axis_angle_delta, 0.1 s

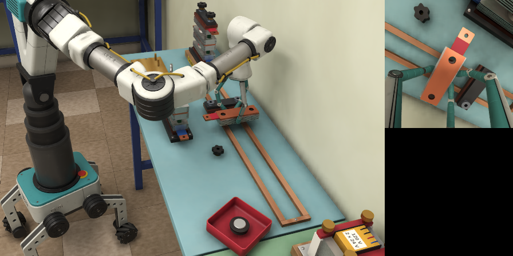R 481 -521 50, 0 1 -100, 34 94 1, 45, tips 0 -45 199, 18 13 197, -13 14 197. Camera -305 -1292 828, 49 62 -61, 80 -60 4

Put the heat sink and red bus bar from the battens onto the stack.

position: -0.1 0.0 2.5; rotation: -0.61 0.79 0.00 0.5; gripper: 3.0; thumb: -0.1 3.0 -0.6; index: 0.5 -1.7 -0.2; middle: -0.4 -2.1 -0.3
